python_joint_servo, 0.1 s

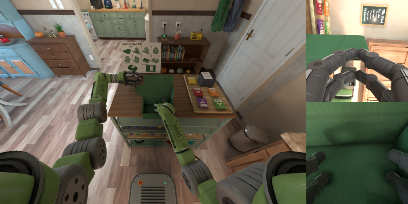R joints -20 -26 67 64 7 -77 133, 598 -73 929, 68 0 -74, -1 -100 0, 88, tips 18 -52 147, 18 52 146, -18 53 147, -18 -52 147. L joints 14 43 35 13 136 -128 138, 659 87 1160, 2 -100 0, 4 0 100, 0, tips 18 6 147, 18 -6 147, -18 -8 146, -18 4 147. Torso joints 735. Base. Head 0 50. Camera 106 2 1577, 64 0 -77, 0 -100 0
right.servo_j([-0.343, -0.445, 1.176, 1.109, 0.124, -1.347, 2.323])
right.gripper.move(0.088)
right.move_thumb(0.018, -0.052, 0.147)
right.move_index(0.018, 0.052, 0.146)
right.move_middle(-0.018, 0.053, 0.147)
right.move_ring(-0.018, -0.052, 0.147)
left.servo_j([0.237, 0.745, 0.607, 0.222, 2.370, -2.238, 2.412])
left.gripper.move(0.000)
left.move_thumb(0.018, 0.006, 0.147)
left.move_index(0.018, -0.006, 0.147)
left.move_middle(-0.018, -0.008, 0.146)
left.move_ring(-0.018, 0.004, 0.147)
torso.move(0.735)
base.move(0.000, 0.000, 0.000)
head.move(0.001, 0.874)

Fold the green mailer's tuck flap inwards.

right.servo_j([-0.341, -0.444, 1.176, 1.072, 0.112, -1.318, 2.321])
right.move_middle(-0.018, 0.042, 0.148)
right.move_ring(-0.018, -0.042, 0.148)
left.servo_j([0.197, 0.709, 0.606, 0.293, 2.338, -2.174, 2.365])
left.move_thumb(0.018, 0.001, 0.145)
left.move_index(0.018, 0.000, 0.145)
left.move_middle(-0.018, -0.003, 0.144)
left.move_ring(-0.018, -0.001, 0.144)
torso.move(0.733)
head.move(0.003, 0.874)
